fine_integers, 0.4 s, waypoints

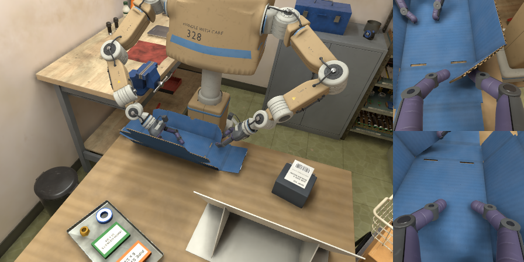R 384 -7 16, -3 83 -56, 100 4 0, 36, tips 0 -26 146, 0 26 147. L 315 153 49, -4 -67 -74, -100 5 0, 26, tips 0 22 146, 0 -20 147. Base. Camera 1158 335 887, -69 -24 -68, -36 93 4
38380,-674,1566,-15949,-16558,-8459,3607,0,-2626,14616,0,2641,14658,31477,15298,4850,17445,-18316,6629,2572,0,2196,14614,0,-2036,14680,0,0,0

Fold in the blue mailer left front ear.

38218,-827,699,-16086,-16651,-8409,3419,0,-2729,14705,0,2345,14658,32354,8569,4263,14811,-20117,5585,2329,0,1996,14614,0,-2058,14674,-4,5,1
